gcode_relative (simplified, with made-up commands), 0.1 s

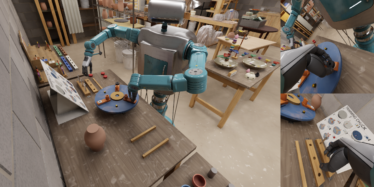R 400 -461 112, 0 0 -100, 92 39 0, 35, tips 15 22 124, 24 72 125, 6 71 126. L 392 24 118, 0 0 -100, 49 87 0, 19, tips 14 -30 124, 25 -67 126, 5 -61 125. Base. Camera 910 510 706, -61 -50 -61, -65 76 3

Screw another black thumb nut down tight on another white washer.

T2 G91 G1 X-0.3 Y-0.5 Z0.0 A-0.2 B0.4 C-11.0 S4.2
